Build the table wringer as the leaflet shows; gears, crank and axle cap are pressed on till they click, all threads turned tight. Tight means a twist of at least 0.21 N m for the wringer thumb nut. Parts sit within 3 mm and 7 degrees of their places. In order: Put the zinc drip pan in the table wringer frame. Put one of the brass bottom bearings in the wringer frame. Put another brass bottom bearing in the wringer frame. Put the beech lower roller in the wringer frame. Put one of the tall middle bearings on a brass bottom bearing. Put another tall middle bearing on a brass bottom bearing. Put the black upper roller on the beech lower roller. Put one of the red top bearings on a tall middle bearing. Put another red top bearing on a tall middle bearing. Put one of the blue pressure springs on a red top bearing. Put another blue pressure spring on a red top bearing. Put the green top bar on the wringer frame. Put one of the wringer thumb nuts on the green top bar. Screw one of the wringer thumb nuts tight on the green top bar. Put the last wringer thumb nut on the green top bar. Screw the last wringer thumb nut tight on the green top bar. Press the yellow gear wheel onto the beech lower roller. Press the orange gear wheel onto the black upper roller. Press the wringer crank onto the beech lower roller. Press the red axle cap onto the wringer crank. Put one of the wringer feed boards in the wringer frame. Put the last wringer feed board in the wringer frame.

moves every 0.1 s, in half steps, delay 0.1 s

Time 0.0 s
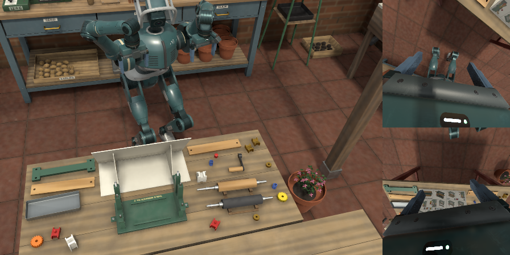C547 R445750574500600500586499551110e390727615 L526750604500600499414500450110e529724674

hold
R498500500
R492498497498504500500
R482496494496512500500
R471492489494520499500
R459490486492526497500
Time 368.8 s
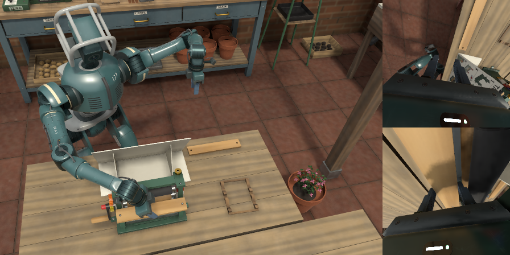C547 R478811426536591519475490596053e393765453 L517768562501600500525500403038e511742631

R500512500
R498512500
R500500500500500500500
hold
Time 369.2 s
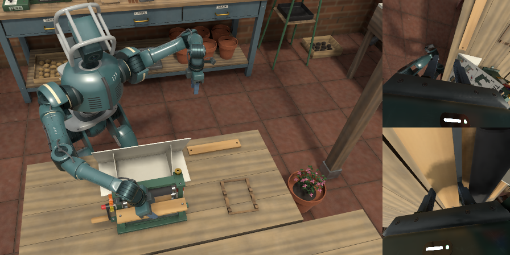C547 R478811426538591519475490596053e392765453 L517768562501600500525500403038e511742631

hold
hold
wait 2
R500500500500500502510
R500500500500500502507
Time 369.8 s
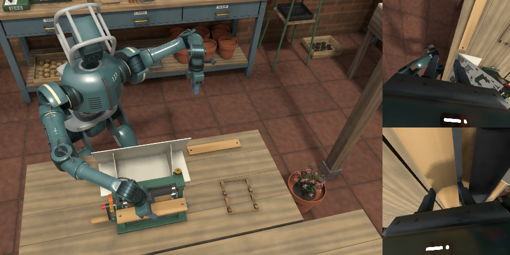C547 R478811426537591519475490596053e392765453 L517768562501600500525500403038e511742631

hold
hold
R496492498 L502506496500500500540
R489474493 L511522489500500498500
R481448490 L522544478501500494500
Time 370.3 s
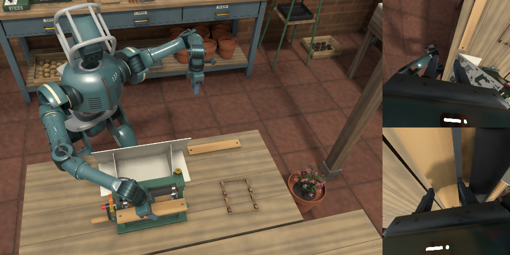C547 R478811426537591519475490596060e392765453 L517768562501600500525500403039e511742631

R477418488 L533568465503500492500
R477394488 L542586456503500490500
R487378493 L549596452501500488500
R488374501500498502500 L551600451501500486500e514512463
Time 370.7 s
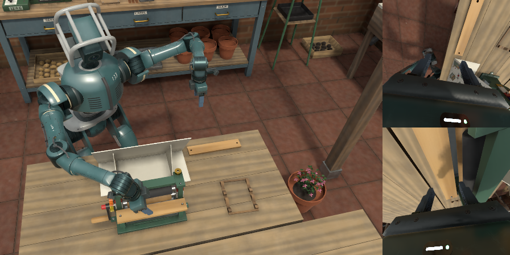C547 R473795423537591519475490596060e390757452 L524781555506600502525500403075e514745627

R477376508498494504500 L551602449501500488500
R452396514495490506500 L549600448503500488500
R423434525491484509500 L547596452501500488500
R400468533489480513500 L542588458501500488500
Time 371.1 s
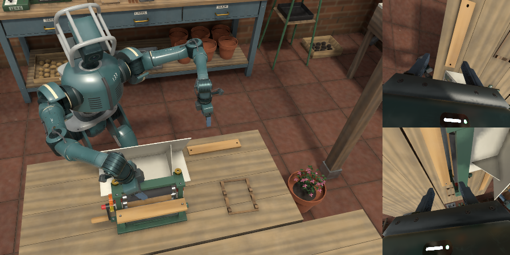C547 R468770425534592519472491595060e391744455 L534802544514599504525500403078e517748617

R384490537489476515500 L535582469501500492500
R376502540488474517500 L528578481501500494500
R371508542486474517500e385498487 L521564492
R371510544486472517500e386490499 L514546497
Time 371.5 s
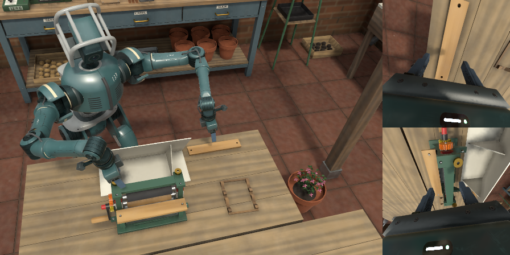C547 R445765432522597514457496590060e369744449 L542820538520598505525500403078e519754608

R371510544486472517500e389488509 L506524501
R371510542486474517500e394492516
R380508539488476517500e406498519
R392508534491476515500e422508519
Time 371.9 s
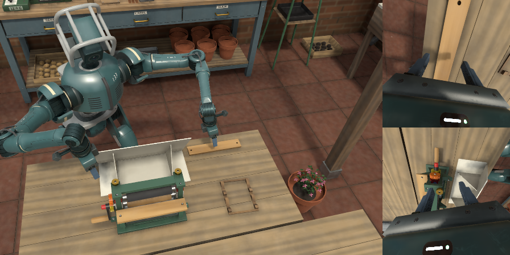C547 R418767440509599506441500581060e345742450 L544827537520598505525500403078e519757607

R417508526493482513500e444512515
R444506519495488510500
R471504509
R492502503500498502500
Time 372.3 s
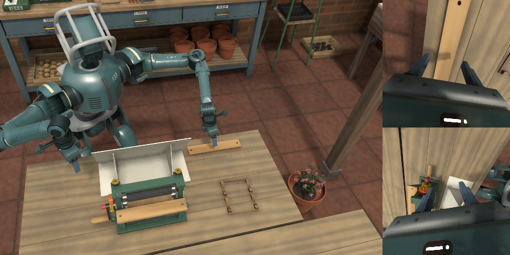C547 R400768446500600500431500573060e332744454 L544827537520598505525500403078e519757607

hold
hold
R500500500 L504518498
L508536499
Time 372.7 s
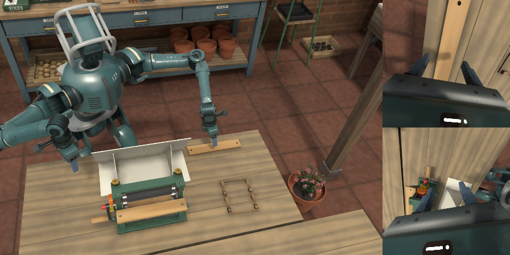C547 R399768446499600500431499572060e331744454 L544827537520598505525499403078e519757607

L512550499500502500500
L512550499
L510542499
L506532499
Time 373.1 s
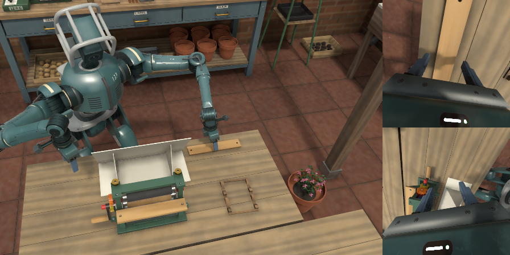C547 R399768446499600500431499572060e331744454 L546836537520598505524500403078e520760605

L506528501e501506492
L504524500
L504516500
hold
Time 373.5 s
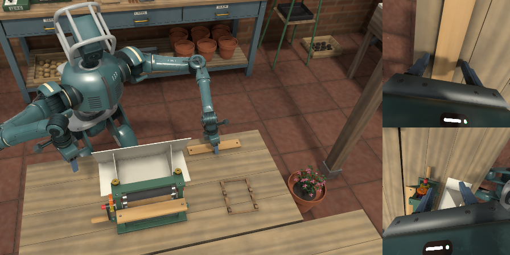C547 R399768446499600500431499572060e331744454 L547841537520598505524500403078e520762603

hold
L498498502500500498460
L500498502500500498460
L500500500500500500460
